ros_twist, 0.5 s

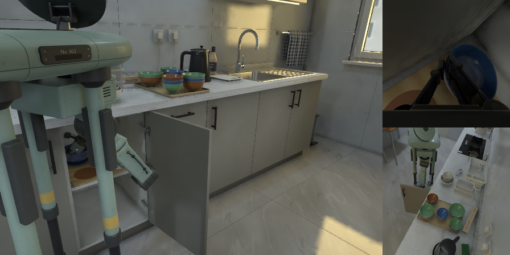R 478 474 537, -3 75 -66, 86 36 37, 6. Base. Camera -392 -631 1150, 86 39 -34, 42 -91 2

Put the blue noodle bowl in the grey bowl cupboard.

twist: {linear: {x: -0.008, y: 0.018, z: -0.026}, angular: {x: -0.01, y: -0.04, z: -0.06}}
gripper: {position: 0.000}
cmd_vel: {linear: {x: 0.000, y: 0.000}, angular: {z: 0.000}}
